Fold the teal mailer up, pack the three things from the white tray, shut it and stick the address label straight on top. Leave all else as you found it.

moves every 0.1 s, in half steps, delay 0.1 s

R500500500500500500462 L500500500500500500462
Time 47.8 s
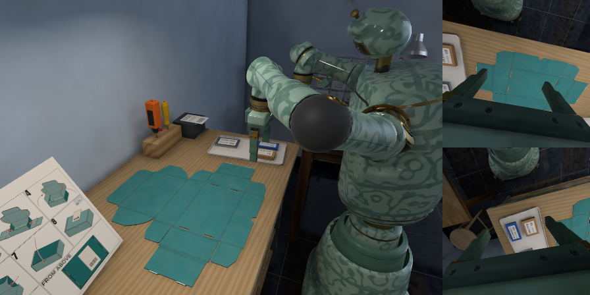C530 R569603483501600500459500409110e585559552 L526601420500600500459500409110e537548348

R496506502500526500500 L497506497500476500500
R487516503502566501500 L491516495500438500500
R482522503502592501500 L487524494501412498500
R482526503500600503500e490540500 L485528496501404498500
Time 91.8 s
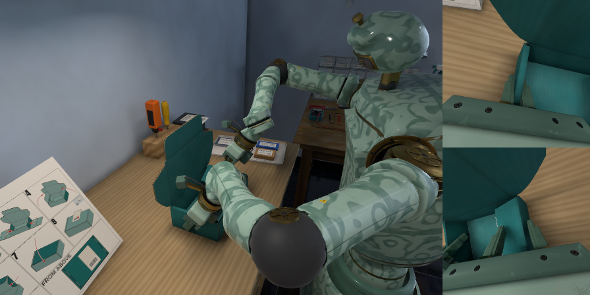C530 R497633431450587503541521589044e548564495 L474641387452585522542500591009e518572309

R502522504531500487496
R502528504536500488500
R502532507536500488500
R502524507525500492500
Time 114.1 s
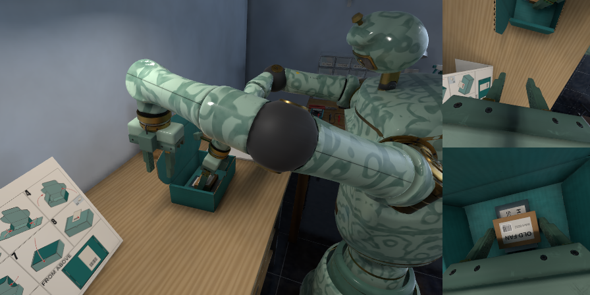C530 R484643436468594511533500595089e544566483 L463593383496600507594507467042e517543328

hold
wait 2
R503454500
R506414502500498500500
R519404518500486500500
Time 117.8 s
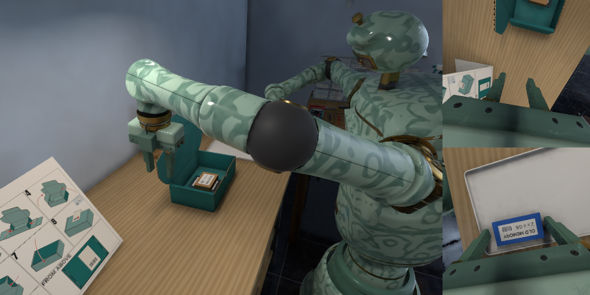C530 R546645501489594468405500532099e617572545 L463593383496600507594507467042e517543328

hold
hold
R500500500500500500493
R500500500500500500504
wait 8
R500458497
R498416496500502500500
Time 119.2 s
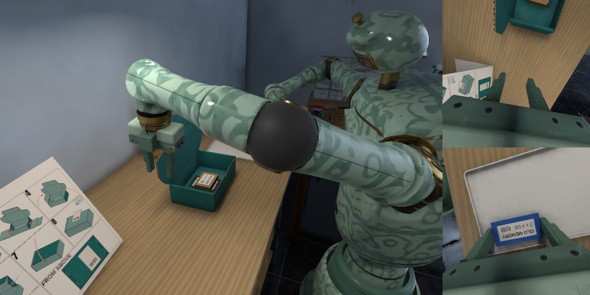C530 R546645501489594468405500533091e617572545 L463593383496600507594507467042e517543328

R488404483500510500500
R469418465500522500500
R438440439500542500500
R415458418499562502500
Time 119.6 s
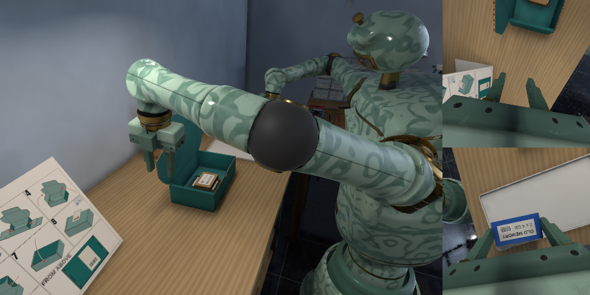C530 R542627496485594470410500544091e617568544 L463593383495600507594507467042e517543328

R400474398499574502500
R392484389499578502500
R390492385497580503500e347460424
R390496385497578503500e351464401
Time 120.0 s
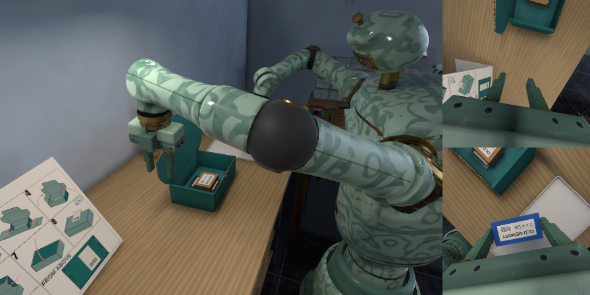C530 R521623475473595482445500583091e591560537 L463593383495600507594507467042e517543328

R390498385499578504500
R393502384500576503500
R398506388500572503500
R406512397499568504500
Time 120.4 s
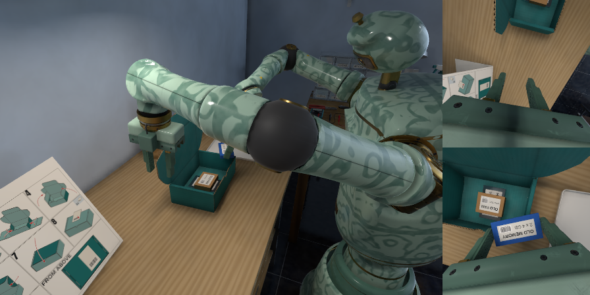C530 R495623448467595502504499600091e555555505 L463593382495600507594507467042e517543328

R428528421499554504500
R451544447500536503500
R473558476500518503500
R491562495
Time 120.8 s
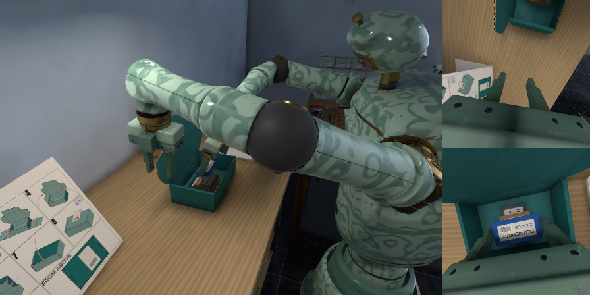C530 R484632435468594511532499595091e545562485 L463593382495600507594507467042e517543328

R499548502
R502528501500500500510
R502510501500500500500
R502504501
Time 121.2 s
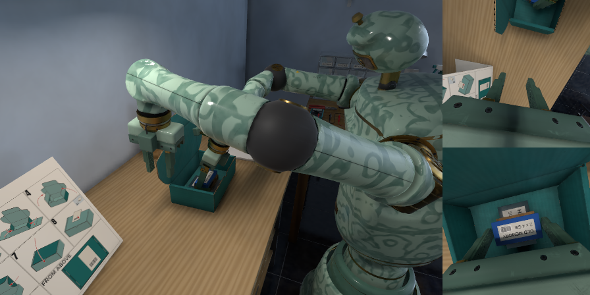C530 R484639435468594511533500594101e544566484 L463593383496600507594507467042e517543328

hold
hold
hold
R502456501500498500500 L503498513
R503416503500492500500 L504498524
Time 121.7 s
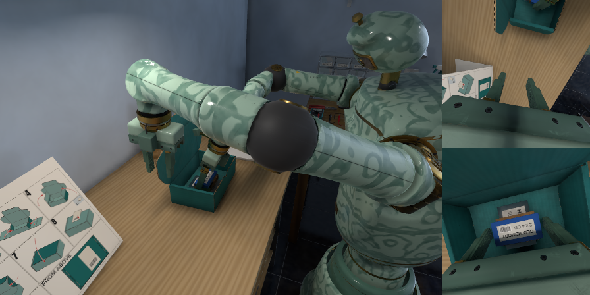C530 R484639436468594511532500595101e545564485 L463593383496600508594507467042e517543329

R510408513504474495500 L506498531
R518426525508452491460 L506500531
R524444540510430488460 L503500531
R529456550513414485460 L505500532
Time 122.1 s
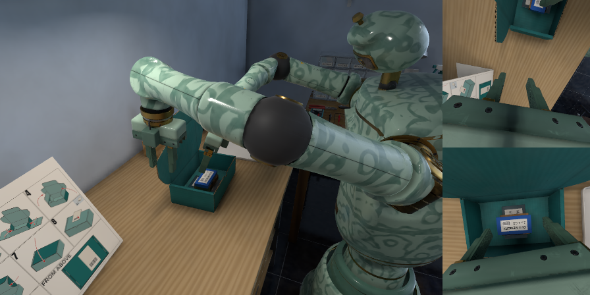C530 R486623438469595508514497599092e548556489 L463593388496600507594507467042e516542332

R531462554514406483480 L505498532
R532462552514404483500 L506498531
R532462552514404483500 L504498529
R531460554514406483500 L504498529
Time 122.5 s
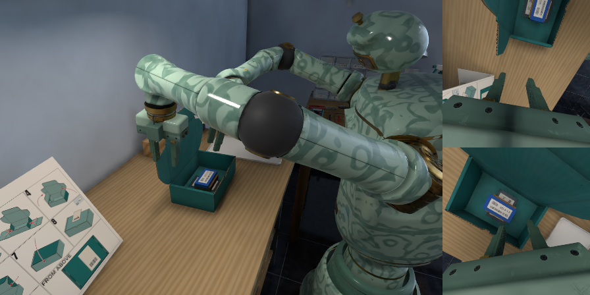C530 R491615449477597499451490586042e555550501 L464593395496600507594506467042e515542337

R522456559513414485500 L504498529
R507448568511428486500 L504500529
R480434582508456491500 L503498531
R459426585504480495500 L504498529
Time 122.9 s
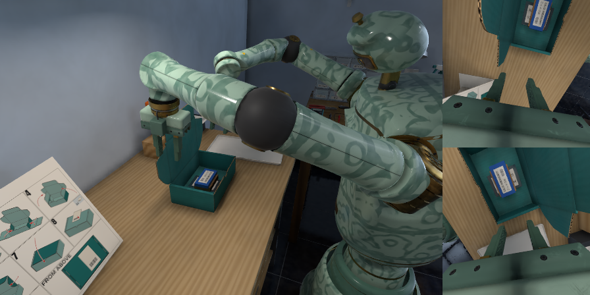C530 R495604464491600497407492536042e561544506 L465593402496600507594506467042e514542344

R469450557 L503498518
R488480521
hold
hold
